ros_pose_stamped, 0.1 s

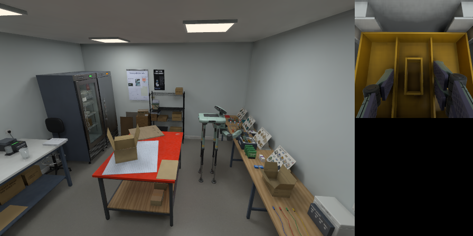R 634 -98 886, 52 -1 -86, -2 -100 0, 57. Base. Camera -386 -2792 2255, -8 94 -33, 100 8 0
pose: {position: {x: 0.6344, y: -0.0984, z: 0.8861}, orientation: {x: 0.964, y: -0.012, z: 0.267, w: 0.003}}
gripper: {position: 0.0572}
base: {forward: 0.0000, left: 0.0000, turn_left: 0.000}

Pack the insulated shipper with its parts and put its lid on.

pose: {position: {x: 0.6344, y: -0.0985, z: 0.8851}, orientation: {x: 0.964, y: -0.012, z: 0.267, w: 0.003}}
gripper: {position: 0.0704}
base: {forward: 0.0000, left: -0.0002, turn_left: 0.000}
